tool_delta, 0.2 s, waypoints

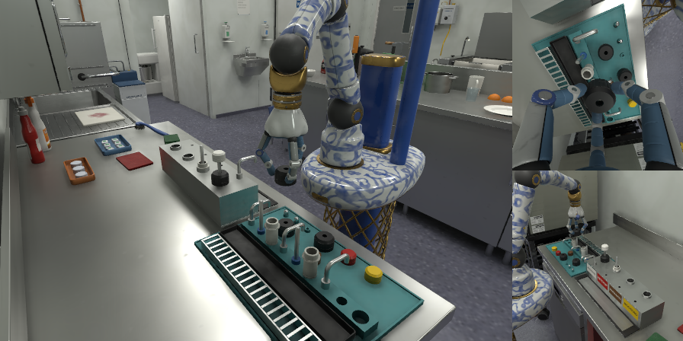R 62 317 658, 0 100 -1, 97 0 -25, 43, tips 0 -27 146, 27 15 146, -28 15 146. Base. Camera 1429, 0 43 90, 100 1 0

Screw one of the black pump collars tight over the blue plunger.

R528455492501501496485t500514495i479489491m520489492 B500500500
